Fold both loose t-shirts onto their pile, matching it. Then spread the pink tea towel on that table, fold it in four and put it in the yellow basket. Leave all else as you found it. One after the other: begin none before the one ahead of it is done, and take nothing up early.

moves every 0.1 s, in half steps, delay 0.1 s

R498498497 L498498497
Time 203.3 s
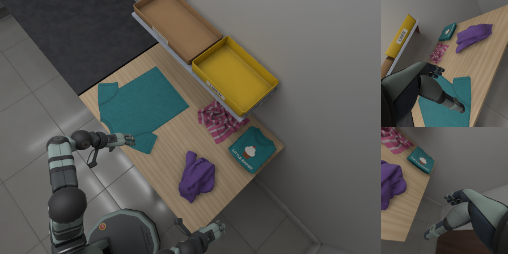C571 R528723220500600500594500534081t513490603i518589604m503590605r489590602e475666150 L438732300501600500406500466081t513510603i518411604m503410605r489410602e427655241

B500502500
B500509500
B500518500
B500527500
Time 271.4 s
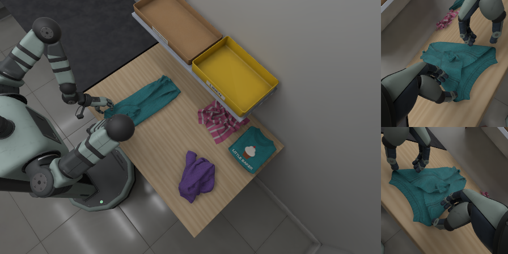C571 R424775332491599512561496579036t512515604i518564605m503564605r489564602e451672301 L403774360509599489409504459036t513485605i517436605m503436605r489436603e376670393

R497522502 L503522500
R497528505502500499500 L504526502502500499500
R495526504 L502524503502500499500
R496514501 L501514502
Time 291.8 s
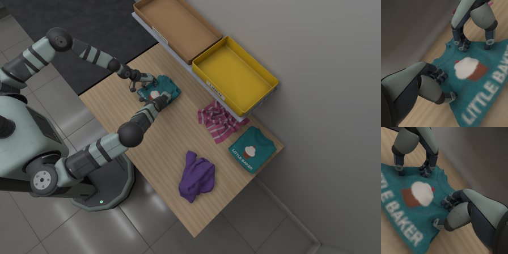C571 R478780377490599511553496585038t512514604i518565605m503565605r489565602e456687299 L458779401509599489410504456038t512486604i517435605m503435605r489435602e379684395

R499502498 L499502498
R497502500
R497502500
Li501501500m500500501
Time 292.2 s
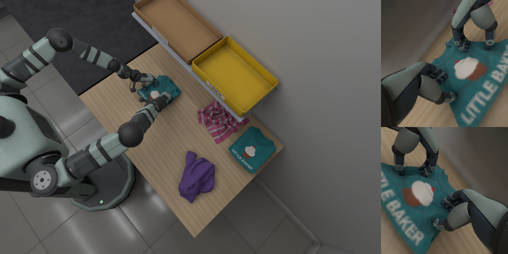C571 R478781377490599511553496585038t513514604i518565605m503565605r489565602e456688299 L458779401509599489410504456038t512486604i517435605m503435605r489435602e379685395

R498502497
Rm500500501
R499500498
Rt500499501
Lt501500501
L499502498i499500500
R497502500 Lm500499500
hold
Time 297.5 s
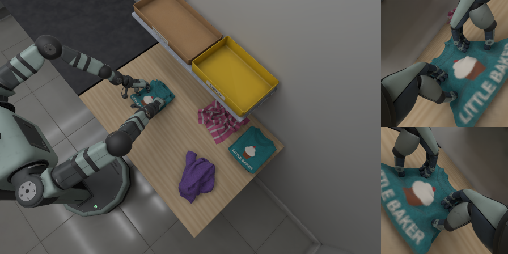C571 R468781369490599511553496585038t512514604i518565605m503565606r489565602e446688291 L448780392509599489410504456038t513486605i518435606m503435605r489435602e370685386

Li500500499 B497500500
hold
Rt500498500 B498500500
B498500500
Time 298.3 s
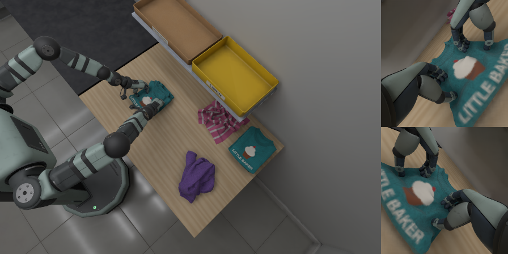C571 R467781368490599511553496585038t513514605i518565605m503565605r489565602e445688290 L447780390509599489410504456038t512486604i518435605m503435605r489435602e369685385

hold
Li500501500m500501500 B499500500
hold
Lt500501501 B498499500
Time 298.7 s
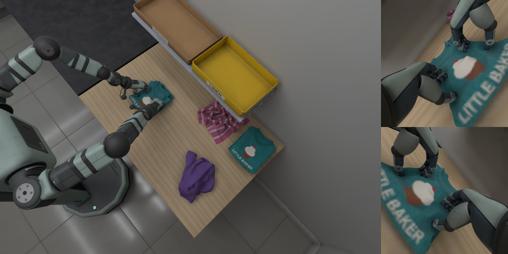C571 R467781368490599511553496585039t513514604i518565605m503565605r489565602e445688289 L447780390509599489410504456038t512486604i518435605m503436605r489435602e368685385

Rt500499501m500499500 B498499500
B497500500
Lt501501500 B497500500
B497500500
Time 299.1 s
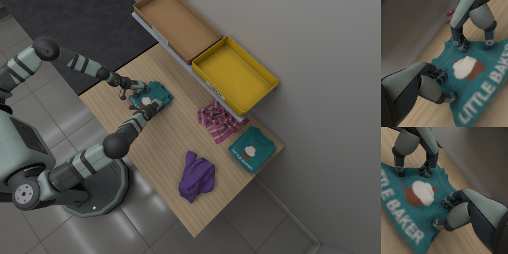C571 R466781367490599511553496585038t513514605i518565605m503565605r489565602e444688289 L446780389509599489410504456038t512486604i518436605m503436605r489435602e368685384

Rt499498500 B497500500
B496500500
Li500500501m500499500 B496500500
Lt500501501 B496500500
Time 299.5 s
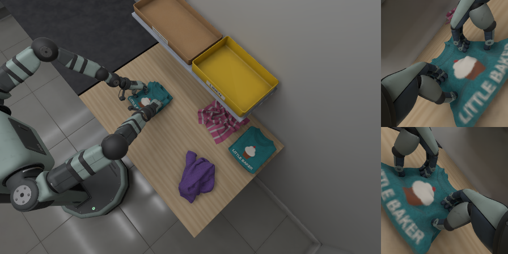C571 R465781366490599511553496585038t512514605i518565605m503565605r489565602e443688288 L445780389509599489410504456038t513486604i518436605m503436605r489435602e366685383

B495499500
Rt500499500 B495499500
B495500500
B495500500
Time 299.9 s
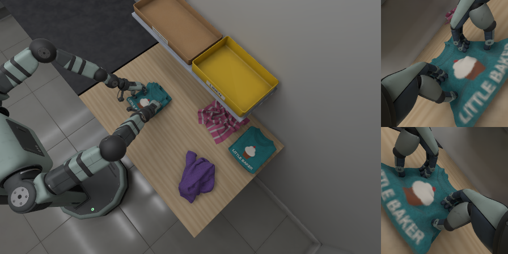C571 R463781364490599511553496585038t512514604i518565605m503565605r489565602e441688286 L443780387509599489410504456038t513486605i518435606m503435605r489435602e365685382

Li500501499 B495500500
Lt500502499 B495500500
Li500500499 B494500500
B494499500
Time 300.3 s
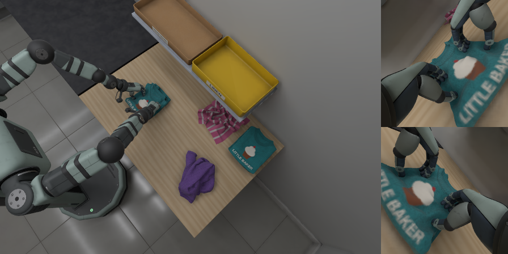C571 R462781363490599511553496585038t512514604i518565605m503565605r489565602e440688285 L442780386509599489410504456038t513486605i518436605m503435605r489435602e363685380

Lt499501500 B494499500
Lm500501500 B495500500
Rt501498500 B495500500
Rm500500499 B495500500
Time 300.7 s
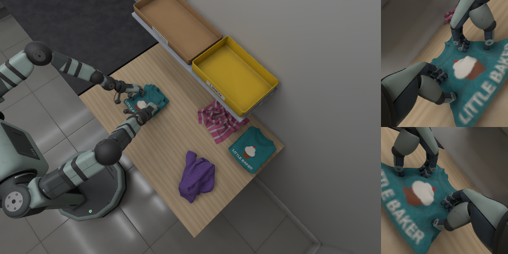C571 R460781361490599511553496585038t512514604i518565605m503565605r489565602e438688283 L440780384509599489410504456039t512486604i518435605m503435605r489435602e361685379

B495499500
B495499500
Rm500500501 Li500500501 B496500500
B496500499
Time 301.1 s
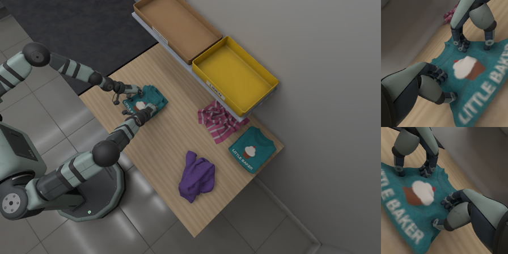C571 R458781360490599511553496585038t513514604i518565605m503565604r489565602e436688282 L438780383509599489410504456038t512486604i518435605m503436605r489435602e360685377

B496500499
Rt499499500 Lt500501500m500499500 B496500500
Li500501500 B497500501
Rt499499501 Lt501501501 B497500500
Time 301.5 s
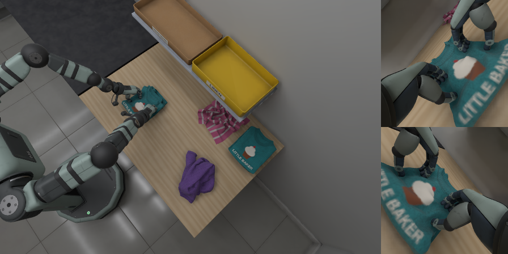C571 R457781359490599511553496585038t513514604i518565605m503565605r489565602e435688281 L437780381509599489410504456038t512486604i518435606m503435605r489435602e359685376

B497500500
B497500500
hold
Lt500501500i501500499 B499500500
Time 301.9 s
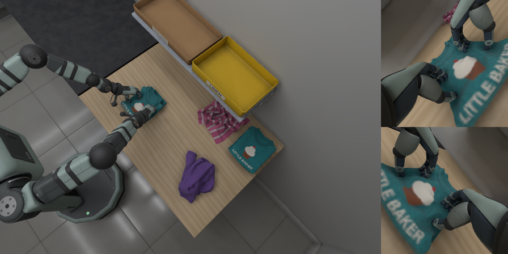C571 R456781358490599511553496585038t512514605i518565605m503565605r489565602e434688280 L436780381509599489410504456038t513486605i518436606m503435605r489435602e358685376

Rt500498500
hold
Rt500498499 Lt500501499
Li500501500 B499499500
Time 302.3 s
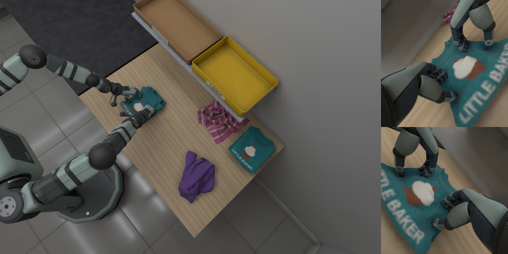C571 R456781358490599511553496585038t512514605i518565605m503565605r489565602e434688280 L436780381509599489410504456038t513486604i518435605m503435605r489435602e358685375

Li499501500m500501500
B499500500
B498500500
hold
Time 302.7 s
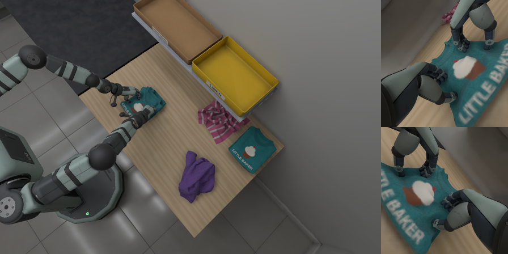C571 R456781357490599511553496585038t512514604i518565605m503565605r489565602e434688279 L436780380509599489410504456038t513486604i517436605m503436605r489435602e357685375

B498500500
Li500500501 B497500500
Rm500499500 Lt500500501m500499501 B496500500
B496500500
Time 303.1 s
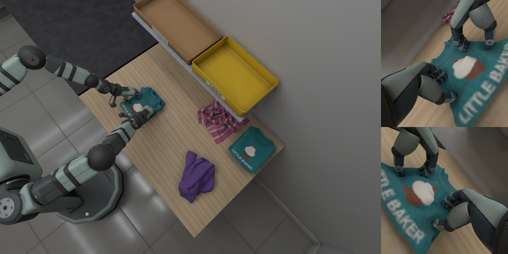C571 R455781357490599511553496585038t512514604i518565605m503565605r489565602e433688278 L435780379509599489410504456038t513486604i517435606m503435605r489435602e356685374

Rt501499501 Lm499500500 B496500500
B496500500
Lt499501500 B496500500
B496499500
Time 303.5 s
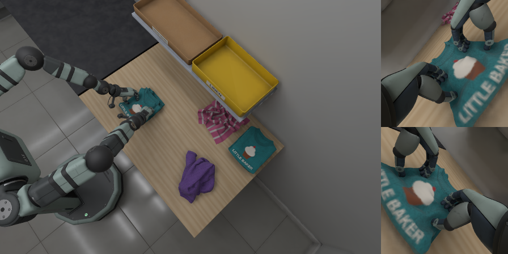C571 R453781355490599511553496585038t513514605i518565605m503565605r489565602e431688277 L433780378509599489410504456038t513485605i517435606m503436605r489435602e355685373

Rt500498500 Lm501500500 B495499500
Li500501499 B495500500
Lt500502500 B495500500
B495500500
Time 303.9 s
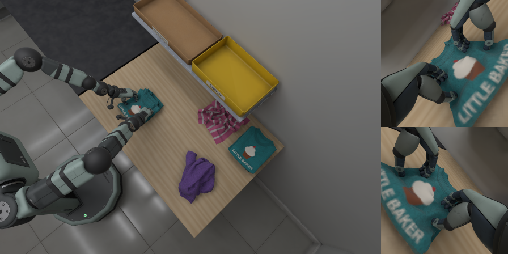C571 R452781354490599511553496585038t513514605i518565605m503564605r489565602e430688276 L432780377509599489410504456038t512486605i517436605m504436605r489435602e354685372

Li501500500 B494500500
Rt499499500 B494500500
Lm500499500 B495499500
B495499500
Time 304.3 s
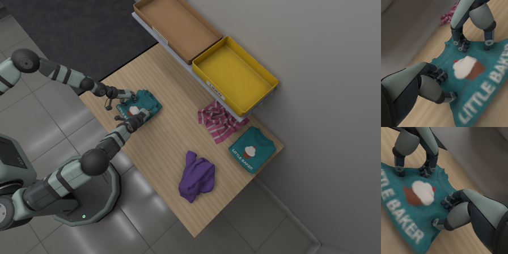C571 R450781352490599511553496585038t513514605i518565605m503564605r489565602e428688274 L430780375509599489410504456038t512486605i518436605m504435605r489435602e352685370

B495500500
Lt501501499i499500500 B495500500
B495500500
Rm500500499 Lm500500499 B495499500
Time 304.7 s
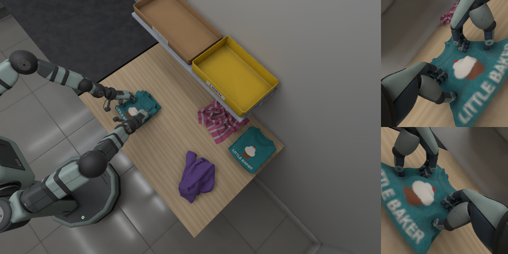C571 R448781351490599511553496585038t512514605i518565605m503564605r489565602e427688273 L428780374509599489410504456038t513486604i518435605m504435605r489435602e350685369

Rm500501500 B495499500
Rm500501500 Lt500501501 B495500500
Rm500500501 Lt500501501m500500501 B495500499
Rt500498500 Lm500499501 B496500499
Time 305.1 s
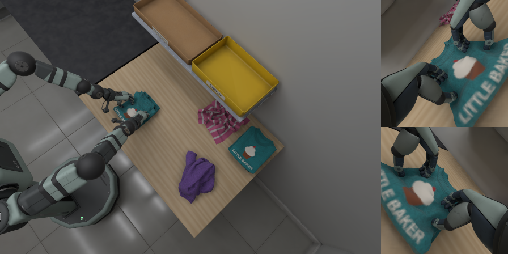C571 R447781349490599511553496585038t512514605i518565605m503565605r489565602e425688271 L427780372509599489410504456038t513486604i517435605m504435605r489435602e349685367

Lt500496500i500502500m500501500r500504500 B497500500
Rm500499500 Lt500493499i500504500m500502500r500506500 B497500501
Lt500495499 B497500500
Lr500504500 B497500500
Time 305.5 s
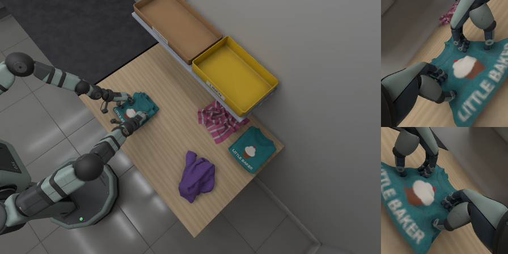C571 R446781348490599511553496585038t512514604i518565605m503565605r489565602e424688270 L426780371509599489410504456031t513481604i517438605m504437605r489440602e348685366

Lm500501500r500503500 B497500500
Lt500501501
B499499500
Lm500501500r500501500
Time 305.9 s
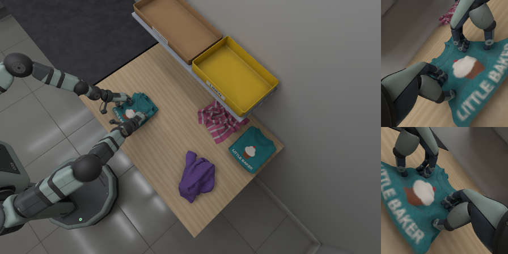C571 R445781348490599511553496585038t512514604i518565605m503565605r489565602e423688270 L425780371509599489410504456031t513481604i517439605m504437605r489443602e347685366

Lr500501500 B499500500
Rt500499500 Lm500501500 B498500500
Lr500501500 B490500500
Li500501500 B476499500
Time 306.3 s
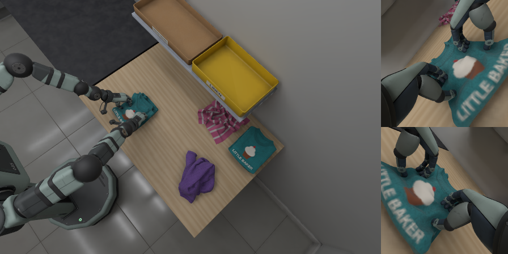C571 R445781347490599511553496585038t513514604i518565605m503565605r489565602e422688269 L425781370509599489410504456030t513481605i517439605m504438605r489444602e346685364

B461498500
Lm500501500 B452497500
R491500489t500497500 B450497499
Lr500501500 B457497499
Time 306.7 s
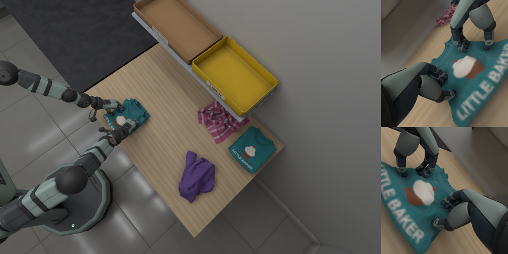C571 R427781331490599511553496585039t513513604i518565605m503565605r489565602e408687256 L407780354510599490410504456030t513481605i517439605m504439605r489444602e331685352

B471498500
Li500501500
hold
hold
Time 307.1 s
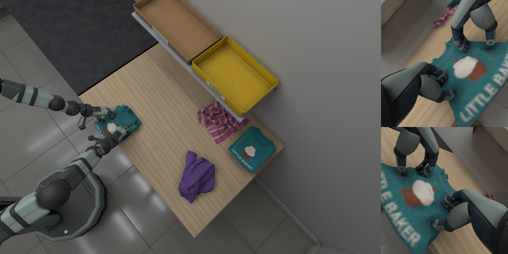C571 R424781329490599511553496585039t513512604i518565605m503563605r489565602e402689251 L404780351509599489410504456030t513482605i517440605m504439605r489445602e326686346

Rt500501500m500501500 Lt500499500
hold
Rt500503500m500503500
Rm500502500
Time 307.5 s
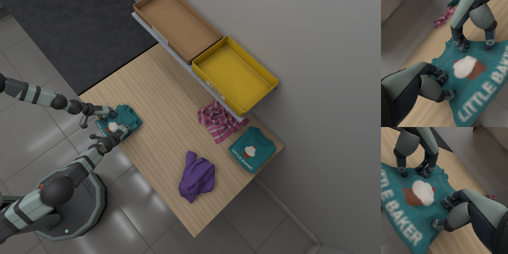C571 R425781329490599511553496585038t513514604i518565605m503565605r489565602e403688251 L405780352509599489410504456029t513481605i517440605m504439605r489445602e326685347

Rm500501501 Li500501500m500501500
Rt499501500m500501501
hold
R499498498t499501501 Lr500501500
hold
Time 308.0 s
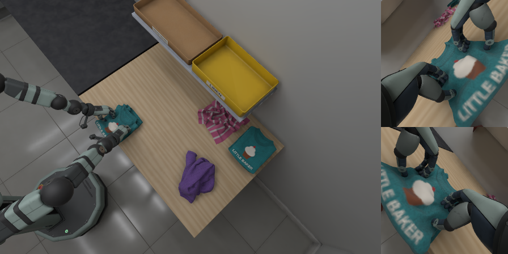C571 R425781329490599511553496585038t513514605i518565605m503565605r489565602e402688251 L405780352509599489410504456028t513481605i517440605m504440605r489446602e326685347

hold
hold
R495500497 L496500498
R493500495t500500499 L493500495
R492502493 L492500493
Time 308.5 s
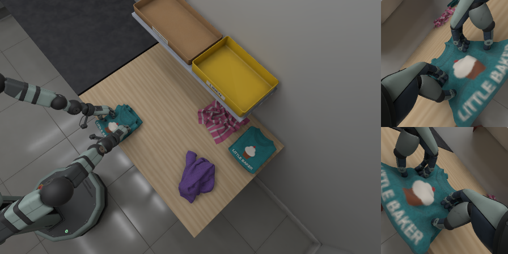C571 R424781329490599511553496585037t512515605i518565605m503565605r489565602e403688251 L404781352509599489410504456028t513480605i517440605m504440605r489446602e326685347

R491500492 L492500493
R491500492 L492500493
R493500491m500499500 L492502493
R494500492 L494500492
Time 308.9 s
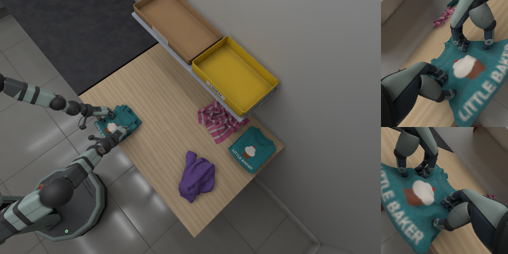C571 R423781328490599511553496585038t512515604i518565605m503566605r489565602e403687250 L403781351509599489410504456028t513480605i517440605m504440605r489446602e326685347

R492502493t500498500 L494500492
hold
hold
R498500497m500499500
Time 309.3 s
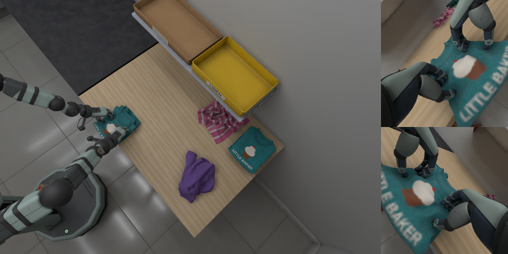C571 R422781327490599511553496585038t512514604i518565605m503565605r489565602e403686250 L402781350509599489410504456028t513480605i517440605m504440605r489446602e326684347

hold
Rm500498500
R498498497t500498501r500501500 L497498500
R498486497m500499500 L497484500t500502500i500499500m500499500r500497500
R499472498t501497500i500502500m500501500r500502500 L499470498r500495500
R498462497506502498500 L496464495502498493500t500505500i500495500m500496500r500490500
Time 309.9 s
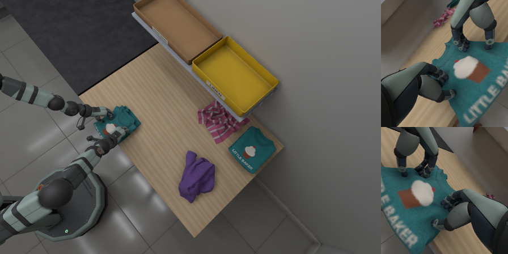C571 R422779327490599511553496585040t512512605i518565605m503565605r489566602e403684249 L402778350509599489410504456030t513482605i517440605m504439605r489443602e325682347

R494462492512504493500t500499500m500502500 L489464493504496486500t500502500i500499500m500499500r500494500
R480470478521506488500t500498500i500503500m500504500r500503500 L476472483508494478500t500504500i500496500m500496500r500494500
R467476465529510485500t500499500i500502500m500502500r500502500 L464478470512490470500t500501500i500499500m500499500r500498500
R457482455532510485500t500496500i500504500m500505500r500505500 L452484459512490467500t500504500i500496500m500496500r500496500
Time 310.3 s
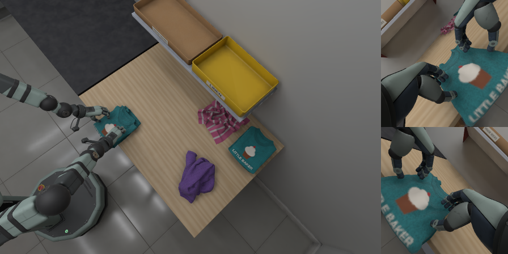C571 R418772322500596529556476579045t513510605i518568605m503568605r489569602e406679242 L397772345528596497416523452037t513485605i517436605m504436605r489436602e321677350

R451486452532510485500t500499500i500501500m500501500r500501500 L447488455511490466500t500501500i500499500m500499500r500499500
R454494455533510484500t500496500i500504500m500504500r500504500 L449496459514490466500t500504500i500496500m500496500r500496500
R459502461530510484500t500499500i500501500m500501500r500501500e512548493 L456502464515490468500t500501500i500499500m500499500r500499500
R468508469526508484500t500496500i500504500m500504500r500504500e507562509 L464508470513492472500t500505500i500496500m500496500r500496500
